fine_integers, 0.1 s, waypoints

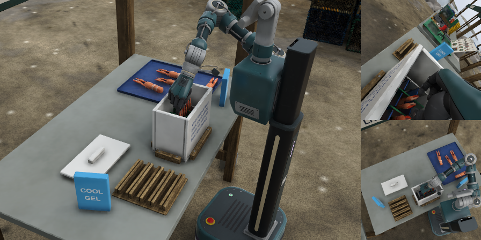R 284 196 178, 14 2 -99, -18 98 -1, 18, tips 15 24 124, 15 70 126, 7 44 71, -10 40 63, -21 39 57. Base. Camera -419 1312 1063, 43 -69 -58, -83 -55 4
28379,19640,17814,-2695,29888,73,1791,1503,2400,12424,1530,7013,12571,670,4369,7112,-1014,3997,6256,-2143,3915,5726,0,0,0

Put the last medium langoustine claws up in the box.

28379,19640,19014,-2654,29910,189,1799,1522,2505,12411,1527,6998,12571,620,4368,7304,-1011,3977,6566,-2147,3908,5891,-20,-2,6
